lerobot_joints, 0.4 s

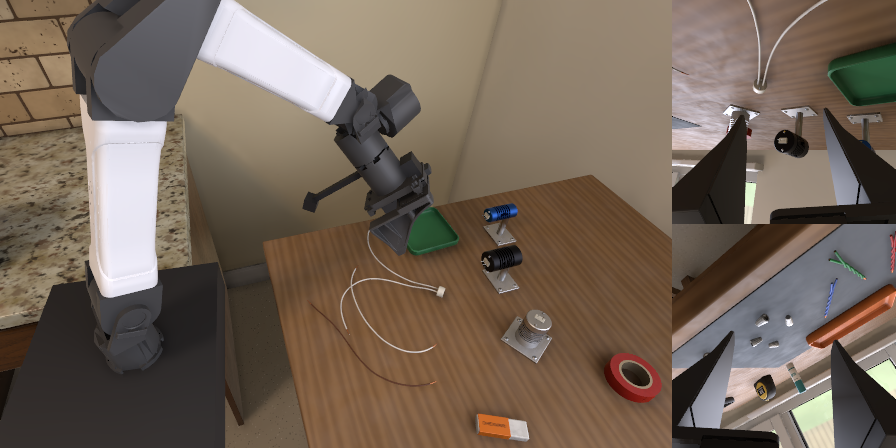R joints -18 -34 162 10 71 24, 300 -302 81, 71 11 -70, 36 79 50, 75. L joints -26 19 109 27 57 -36, 454 411 80, 55 -34 -76, 35 92 -15, 60. Camera 264 -6 544, 14 70 -70, 98 -19 1
{"right_j1.pos": -18.1, "right_j2.pos": -34.0, "right_j3.pos": 161.7, "right_j4.pos": 9.6, "right_j5.pos": 71.1, "right_j6.pos": 24.3, "right_grip.pos": 100, "left_j1.pos": -25.8, "left_j2.pos": 19.5, "left_j3.pos": 108.7, "left_j4.pos": 26.9, "left_j5.pos": 57.1, "left_j6.pos": -35.7, "left_grip.pos": 80}

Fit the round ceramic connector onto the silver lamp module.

{"right_j1.pos": -18.1, "right_j2.pos": -34.0, "right_j3.pos": 161.7, "right_j4.pos": 9.6, "right_j5.pos": 71.1, "right_j6.pos": 24.3, "right_grip.pos": 100, "left_j1.pos": -17.6, "left_j2.pos": 25.8, "left_j3.pos": 102.6, "left_j4.pos": 26.7, "left_j5.pos": 58.5, "left_j6.pos": -48.3, "left_grip.pos": 66}
